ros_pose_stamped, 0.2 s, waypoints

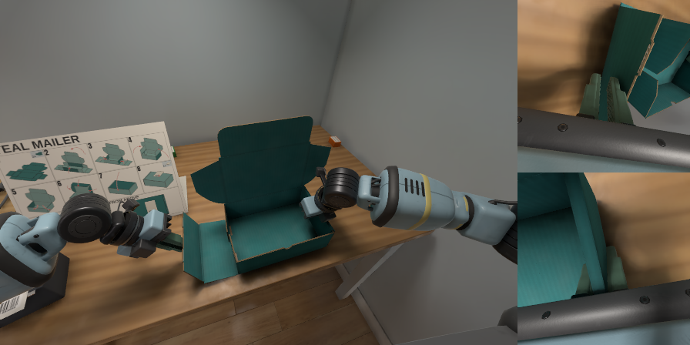R 524 -225 823, 33 5 -94, 16 -99 1, 9. L 449 153 870, 9 -56 -82, 13 -81 57, 11. Base. Head -8 42. Camera 191 -10 1327, 74 -10 -67, -14 -99 0
right_pose: {position: {x: 0.5240, y: -0.2254, z: 0.8233}, orientation: {x: -0.982, y: -0.078, z: -0.170, w: 0.011}}
right_gripper: {position: 0.0091}
left_pose: {position: {x: 0.4488, y: 0.1535, z: 0.8696}, orientation: {x: 0.951, y: 0.077, z: 0.021, w: 0.299}}
left_gripper: {position: 0.0108}
base: {forward: 0.0000, left: 0.0000, turn_left: 0.000}
head: {pan: -0.138, tilt: 0.733}

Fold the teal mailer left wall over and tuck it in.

right_pose: {position: {x: 0.5197, y: -0.2268, z: 0.8063}, orientation: {x: -0.982, y: -0.075, z: -0.175, w: 0.008}}
right_gripper: {position: 0.0068}
left_pose: {position: {x: 0.4527, y: 0.1336, z: 0.8682}, orientation: {x: 0.949, y: 0.077, z: 0.021, w: 0.305}}
left_gripper: {position: 0.0351}
base: {forward: -0.0002, left: 0.0000, turn_left: 0.000}
head: {pan: -0.140, tilt: 0.733}
